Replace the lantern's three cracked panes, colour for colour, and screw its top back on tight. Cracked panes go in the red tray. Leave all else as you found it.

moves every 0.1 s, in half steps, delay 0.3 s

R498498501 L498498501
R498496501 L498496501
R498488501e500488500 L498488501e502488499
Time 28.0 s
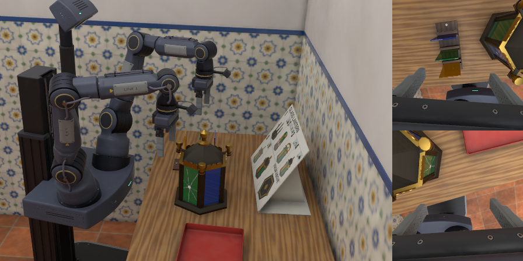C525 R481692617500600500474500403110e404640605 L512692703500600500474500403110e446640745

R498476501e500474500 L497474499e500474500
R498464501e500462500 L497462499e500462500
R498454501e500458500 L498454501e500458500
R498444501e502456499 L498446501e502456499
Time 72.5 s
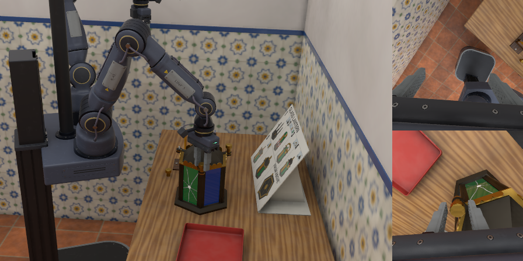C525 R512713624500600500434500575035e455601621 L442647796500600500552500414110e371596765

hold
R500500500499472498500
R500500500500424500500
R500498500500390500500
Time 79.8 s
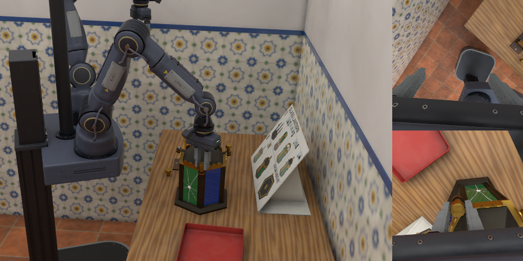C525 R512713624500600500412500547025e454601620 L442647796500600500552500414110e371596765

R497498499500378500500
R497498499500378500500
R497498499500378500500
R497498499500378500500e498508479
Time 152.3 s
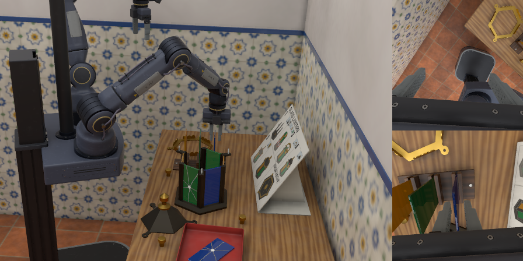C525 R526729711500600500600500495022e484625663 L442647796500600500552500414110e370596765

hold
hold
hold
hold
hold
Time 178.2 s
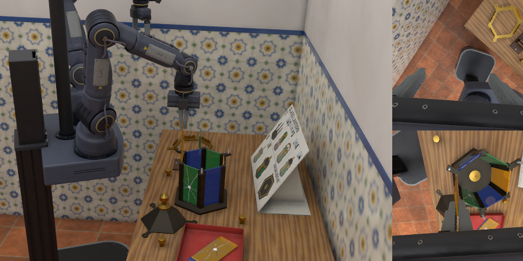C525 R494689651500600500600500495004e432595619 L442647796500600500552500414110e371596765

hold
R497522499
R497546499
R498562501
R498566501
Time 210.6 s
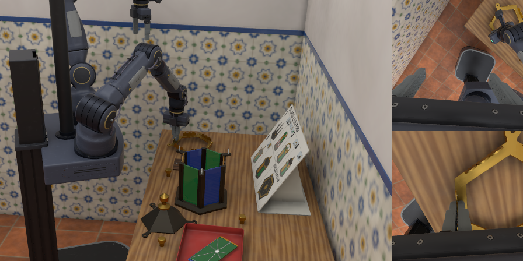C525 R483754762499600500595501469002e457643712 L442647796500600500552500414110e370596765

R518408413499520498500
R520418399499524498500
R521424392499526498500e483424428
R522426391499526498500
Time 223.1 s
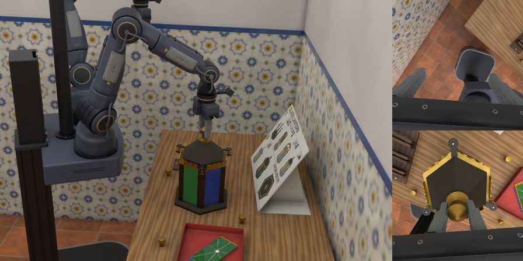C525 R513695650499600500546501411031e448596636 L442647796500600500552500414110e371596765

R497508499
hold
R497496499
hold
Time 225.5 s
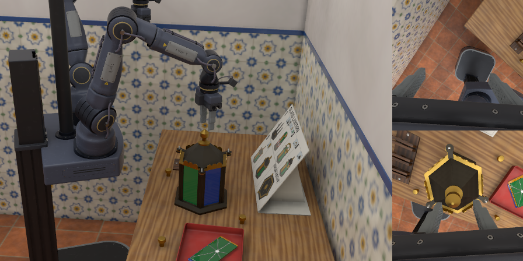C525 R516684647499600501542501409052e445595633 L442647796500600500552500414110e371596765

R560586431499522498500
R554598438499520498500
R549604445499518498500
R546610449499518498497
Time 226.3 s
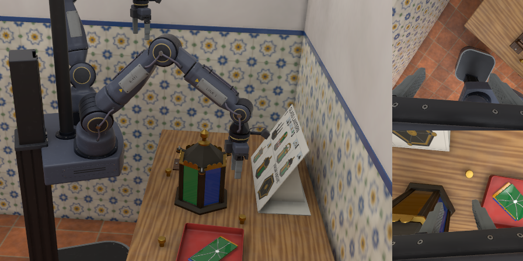C525 R541717622499600500514500401049e478614637 L442647796500600500552500414110e370596765

R514584487e538564497
R504562494
R498530501
hold
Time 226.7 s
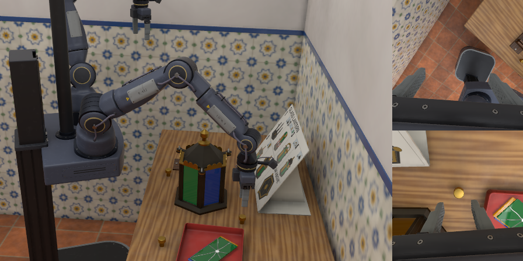C525 R549742613499600500503500400046e491632634 L442647796500600500552500414110e370596765

hold
hold
R497520499500500500496
R497542499
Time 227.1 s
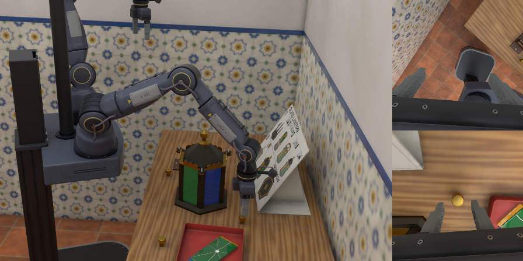C525 R549748613500600500503500400046e494637634 L442647796500600500552500414110e370596765

R497550499
R497538499
R497522499
hold
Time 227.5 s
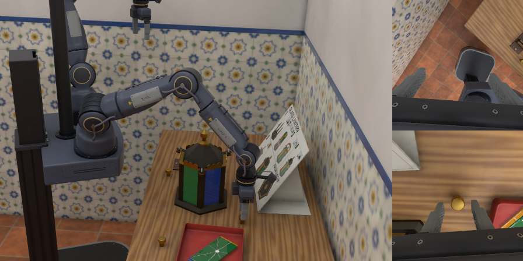C525 R549754613500600500503500400046e496640633 L442647796500600500552500414110e370596765

hold
R498498501500500500478
hold
hold
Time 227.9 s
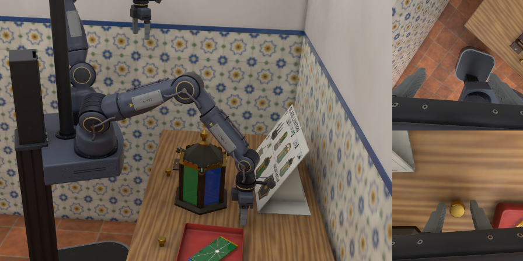C525 R549758613500600500503500400042e497644633 L442647796500600500552500414110e370596765

hold
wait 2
R497470499
R498438501
R498402505500492500500
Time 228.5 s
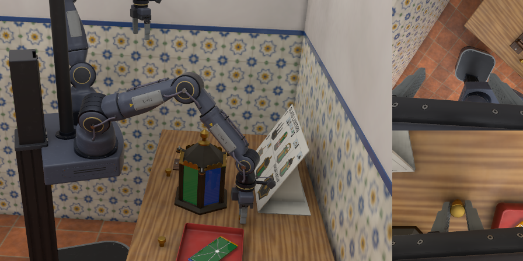C525 R549758613500600500503500400025e497644633 L442647796500600500552500414110e370596765

R495390513500478500500
R493392530500448500500
R486406549500422500500
R486418558500408500500
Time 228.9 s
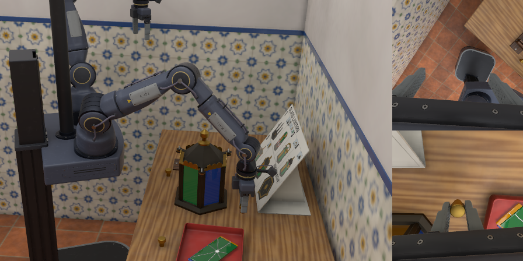C525 R549744613500600500507500400025e494636633 L442647796500600500552500414110e370596765

R486422558500404500500
R486426558500404500500e462458505
R484432559501404502500
R484440559501404502500
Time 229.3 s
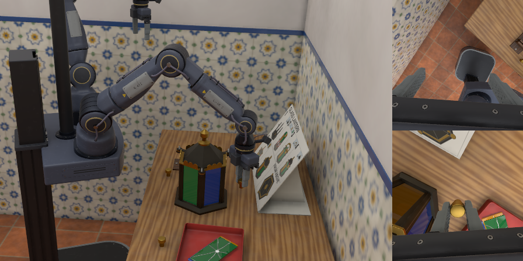C525 R546725623501600500559500419025e484622634 L442647796500600500552500414110e370596765

R483448557500404500500
R483458557500406500500
R486466558500406500500
R486474558500404500500
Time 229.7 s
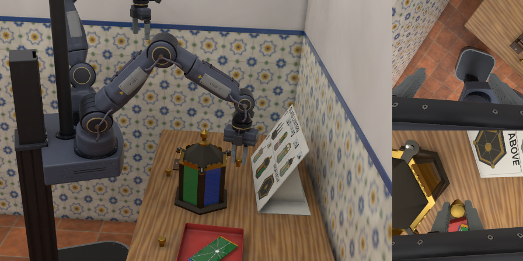C525 R543712636500600500597500477025e477614634 L442647796500600500552500414110e370596765

R483482557500404500500
R483488557500406500500
R485490556502408499500
R487492555502410499500
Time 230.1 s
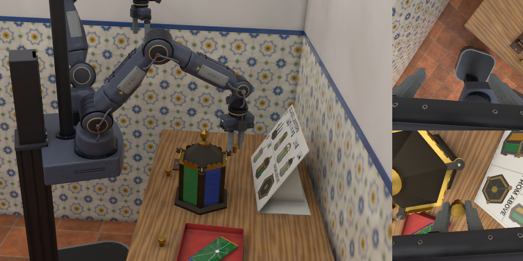C525 R540705648500600500589500545025e473610633 L442647796500600500552500414110e370596765

R487496546500420500500
R491514531500446500500
R494530516500474500500
R497526504500492500500
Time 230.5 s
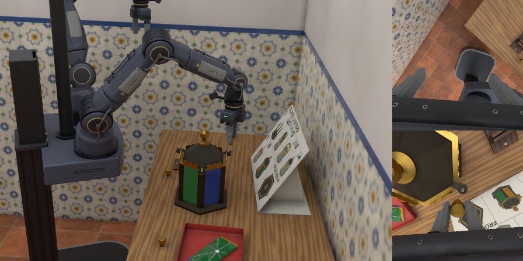C525 R538704660500600500543500591025e472610632 L442647796500600500552500414110e370596765

hold
R497500499502500499500
R497498499
R497498499500500500500
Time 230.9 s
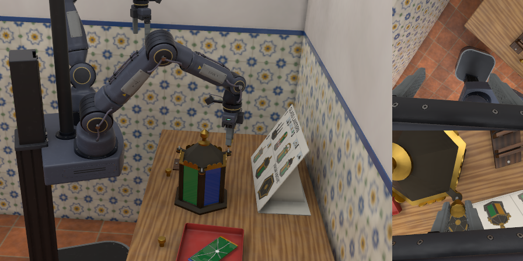C525 R537708663500600500525500597025e475612633 L442647796500600500552500414110e370596765

hold
R497502499
R496506497e502500508
R496510495
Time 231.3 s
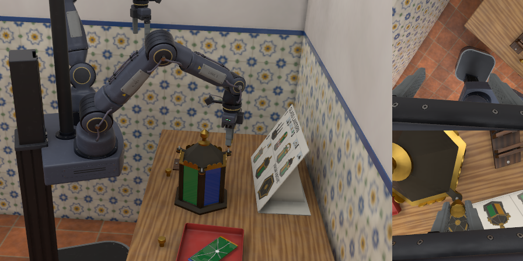C525 R537708663500600500524500597025e475612633 L442647796500600500552500414110e370596765

R496510497
R499510498
R500508500
R497510499
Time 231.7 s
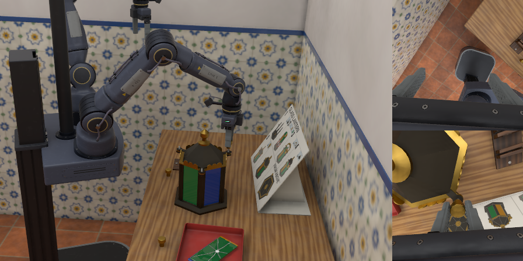C525 R536710662500600500524500597025e475612634 L442647796500600500552500414110e370596765

R497510499
hold
hold
hold
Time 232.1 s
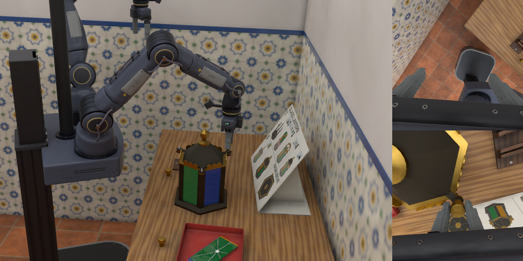C525 R536712662500600500525500597025e476613634 L442647796500600500552500414110e370596765

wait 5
R497498499500550500500
R497498499500600500500
R497498499500622500500
R497498499500620500500
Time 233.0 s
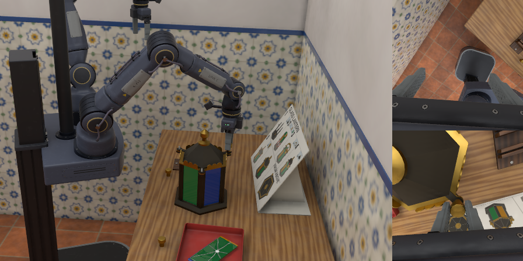C525 R536713662500600500527500596025e476613634 L442647796500600500552500414110e370596765

R497498499500624500500
R497498499500624500500
R496498497500624500500e495494540
R496498497500622500500
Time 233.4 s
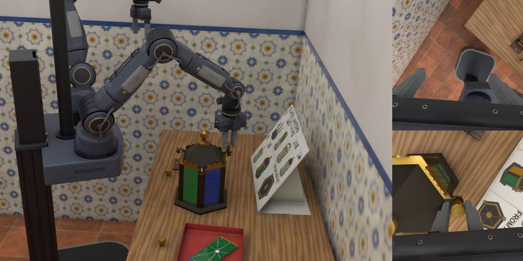C525 R537713663500600500591500541025e475611639 L442647796500600500552500414110e370596765

R496498497500624500500
R496498497500626500500
R496498497498626501500
R495498498498626501500
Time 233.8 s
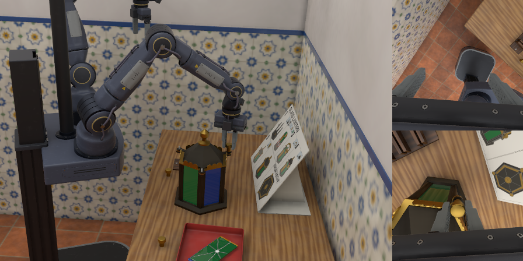C525 R537713663500600500589500455025e473610647 L442647796500600500552500414110e370596765

R495498498500624500500e494506547
R495498498500622500500
R495498498501624502500
R495498498501626502500
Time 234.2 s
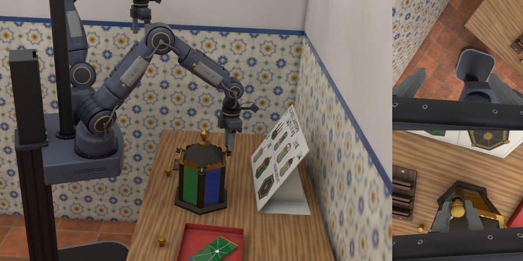C525 R537713662501600500519500402025e472610654 L442647796500600500552500414110e370596765

R496498500500622500500
R496498500500622500500
R496498500500624500500e497518553
R496498500500624500500
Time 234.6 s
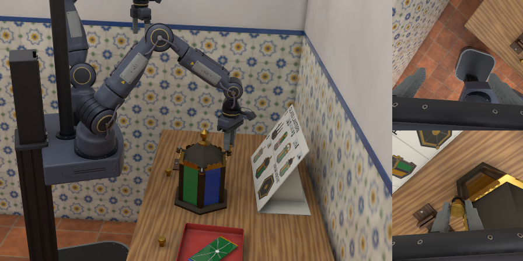C525 R537713662500600500435500424025e471611664 L442647796500600500552500414110e370596765

R496498500500622500500
R496498500500612500510
R497498499500572500500
R498498501500528500500
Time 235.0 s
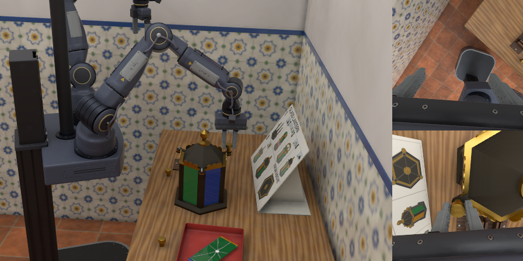C525 R537713662500600500400500504025e470614674 L442647796500600500552500414110e370596765

hold
hold
hold
R497500499500490500500
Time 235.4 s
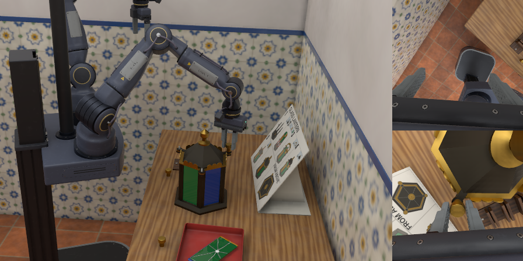C525 R536713662500600500411500546027e469617679 L442647796500600500552500414110e370596765

R496500497500450500500
R498500496500404500500e503486470
R498498496500380500500
R499498498500376500500
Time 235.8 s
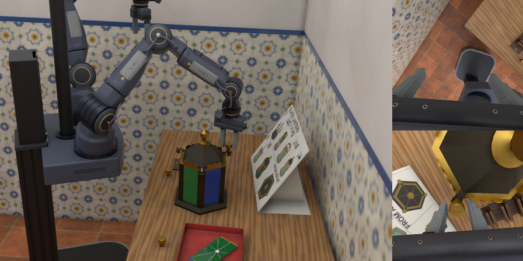C525 R536713663500600500409500541035e469617679 L442647796500600500552500414110e370596765

R497498499500376500500
R499498498500374500500
R499498498501376502500
R499500498501374502500e509494460
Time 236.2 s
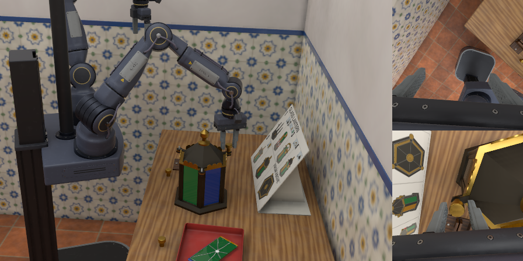C525 R536713662500600500409500459035e470613671 L442647796500600500552500414110e370596765

R497500499500376500500
R497498499500376500500
R497498499500378500500
R499498498500376500500
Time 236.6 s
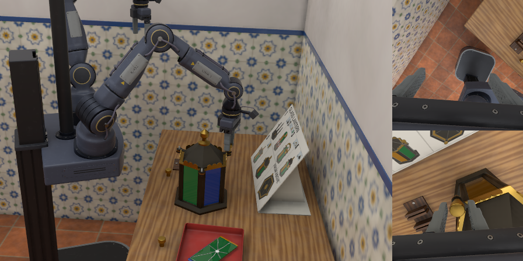C525 R536713662500600500477500403035e471611661 L442647796500600500552500414110e370596765

R497498499500376500500
R499498498500376500500
R497500499500376500500
R497500499500378500500e506504471
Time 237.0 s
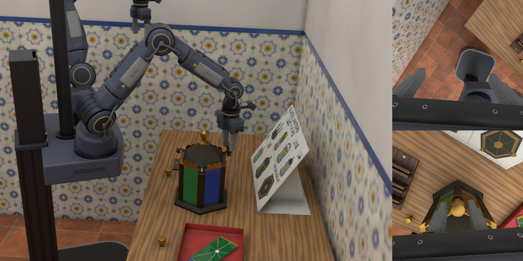C525 R536713662500600500561500421035e472610652 L442647796500600500552500414110e370596765

R497498499500378500500
R497498499500378500500
R499498498500376500500
R499500498500378500500
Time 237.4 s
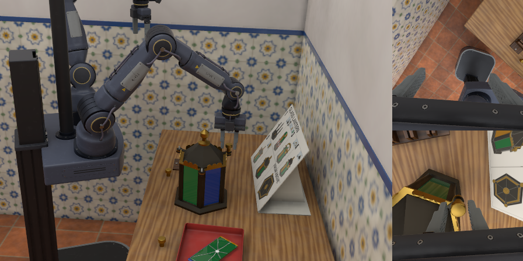C525 R536713662500600500600500499035e474610644 L442647796500600500552500414110e370596765

R500498500500376500500
R498498501500386500500
R497498499500428500500
R497500499500472500500
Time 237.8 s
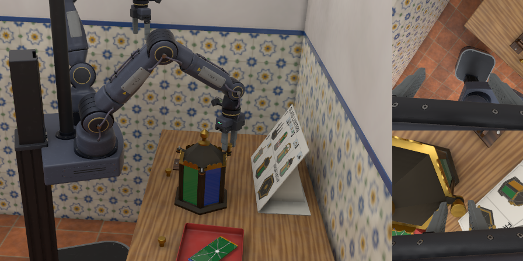C525 R536713662500600500563500578035e475612637 L442647796500600500552500414110e370596765

hold
hold
R499498498502502499485
hold
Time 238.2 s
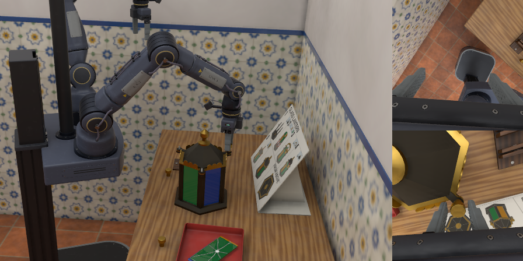C525 R536713662500600500524501597035e476613633 L442647796500600500552500414110e370596765

R497498499500500500500
hold
R497498499
hold
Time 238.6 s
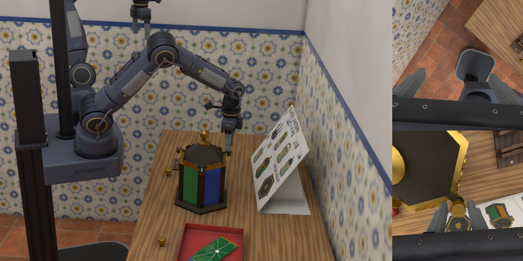C525 R536713662500600500525500597027e476613633 L442647796500600500552500414110e370596765

R497498499500508500500
R497498499500550500500
R497498499500596500500e497492530
R497498499500620500500
R497498499500622500500
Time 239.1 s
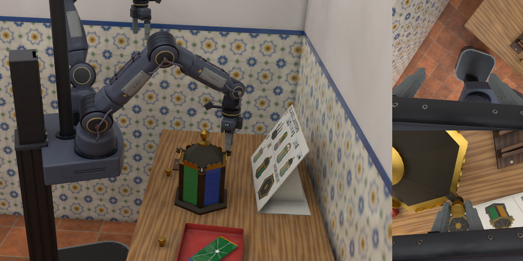C525 R536713662500600500526500596025e476613633 L442647796500600500552500414110e370596765

R497498499500622500500
R497498499500622500500
R497498499500622500500
R496498497500622500500e493496541
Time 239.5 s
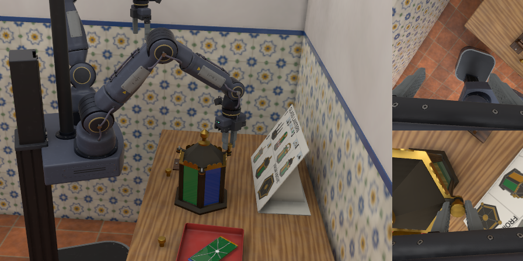C525 R537713663500600500587500550025e475611639 L442647796500600500552500414110e370596765

R496498497500626500500
R496498497500626500500
R496498497500626500500
R496498497500622500500
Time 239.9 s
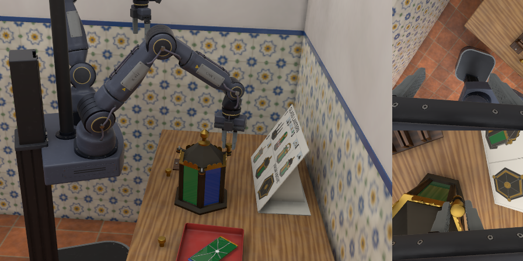C525 R537713663500600500594500465025e473610646 L442647796500600500552500414110e370596765

R495498498501622502500
R495498498501622502500
R496498500501624502500e497510553
R496498500501622502500
